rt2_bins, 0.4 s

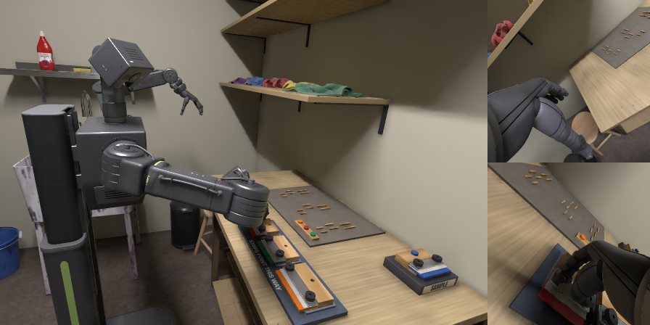R 506 -99 54, 0 0 -100, 100 -8 0, 17, tips 11 24 104, 19 53 105, 6 53 105, -8 36 47, -18 35 43. L 379 449 372, 0 0 -100, -100 0 0, 81, tips 13 10 103, 18 -89 104, 3 -90 105, -11 -90 102, -24 -88 86. Base. Camera 95 -868 559, 39 87 -31, 92 -39 6

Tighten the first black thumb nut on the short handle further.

0 128 128 128 128 128 128 243 118 108 136 130 139 132 129 137 132 128 128 128 128 128 128 128 128 128 128 128 128 0 128 128 128 128 128 128 128 128 128 128 128 128 128 128 128 128 128 128
